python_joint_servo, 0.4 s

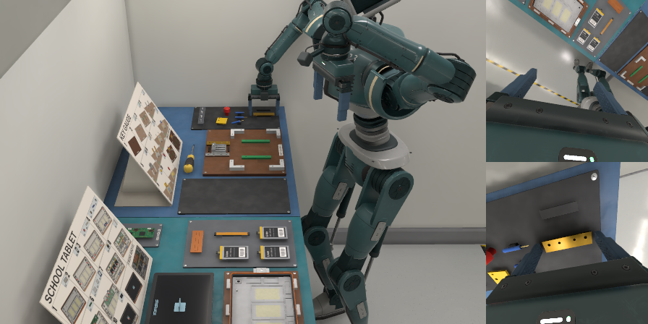R joints 77 112 -127 106 78 -42 108, 143 -551 19, 0 0 -100, -94 35 0, 102. L joints 160 61 -126 93 -58 115 -151, 359 379 521, 0 0 -100, 0 -100 0, 110. Torso joints 472. Base. Camera 960 1428 1109, -29 -80 -53, -94 34 0
right.servo_j([1.348, 1.957, -2.218, 1.856, 1.369, -0.736, 1.886])
right.gripper.move(0.102)
left.servo_j([2.786, 1.068, -2.206, 1.628, -1.014, 2.013, -2.636])
left.gripper.move(0.110)
torso.move(0.472)
base.move(0.000, 0.000, 0.000)

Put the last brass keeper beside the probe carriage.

right.gripper.move(0.058)
